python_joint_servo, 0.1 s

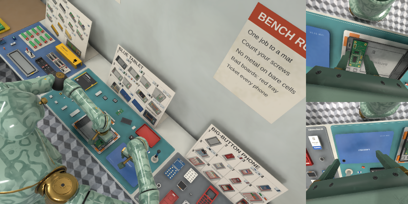R joints 84 66 -87 122 110 -101 79, 405 -290 86, 0 0 -100, -17 99 0, 110. L joints 81 0 -96 90 103 -102 122, 393 -74 25, 0 0 -100, 1 100 0, 43. Torso joints 294. Base. Camera 57 -499 1282, 48 27 -84, 68 -72 15
right.servo_j([1.461, 1.147, -1.526, 2.138, 1.917, -1.766, 1.380])
right.gripper.move(0.110)
left.servo_j([1.411, 0.000, -1.670, 1.563, 1.803, -1.776, 2.132])
left.gripper.move(0.043)
torso.move(0.294)
base.move(0.000, 0.000, 0.000)

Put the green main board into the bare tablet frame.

right.servo_j([1.455, 1.144, -1.514, 2.124, 1.922, -1.772, 1.266])
right.gripper.move(0.070)
left.servo_j([1.419, 0.000, -1.668, 1.566, 1.813, -1.780, 2.135])
